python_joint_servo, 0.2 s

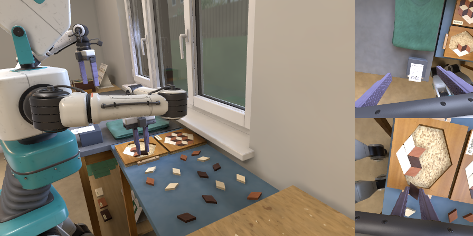R joints 84 27 -92 108 -96 88 5, 399 -73 54, -1 0 -100, 97 -25 -1, 28. L joints 126 63 -96 100 -68 113 -140, 400 347 316, 0 0 -100, 0 -100 0, 128. Torso joints 335. Base. Camera -97 -848 505, 64 69 -33, 72 -69 -6
right.servo_j([1.463, 0.473, -1.599, 1.877, -1.678, 1.529, 0.095])
right.gripper.move(0.028)
left.servo_j([2.204, 1.101, -1.676, 1.740, -1.195, 1.972, -2.442])
left.gripper.move(0.128)
torso.move(0.335)
base.move(0.000, 0.000, 0.000)

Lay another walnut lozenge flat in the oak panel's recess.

right.servo_j([1.466, 0.313, -1.597, 1.741, -1.681, 1.526, -0.029])
right.gripper.move(0.000)
left.servo_j([2.204, 1.102, -1.675, 1.739, -1.194, 1.972, -2.443])
